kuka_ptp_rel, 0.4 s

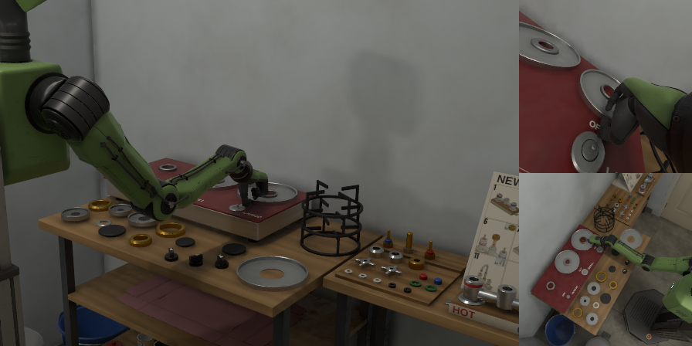R joints 37 -6 66 -54 -5, 718 -90 879, 20 4 -98, 97 11 20, 6, tips 17 32 106, 18 64 108, 6 44 71, -10 40 64. Torso joints 726. Base. Camera -723 -1276 1559, 74 60 -30, 63 -77 2

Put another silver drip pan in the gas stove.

PTP_REL {A1 0.14, A2 0.00, A3 3.90, A4 -4.05, A5 0.02}
GRIP(10.8)
SET_thumb({thumb_x 0.8, thumb_y -1.0, thumb_z 0.0})
SET_middle({middle_x 0.0, middle_y -0.3, middle_z 1.5})
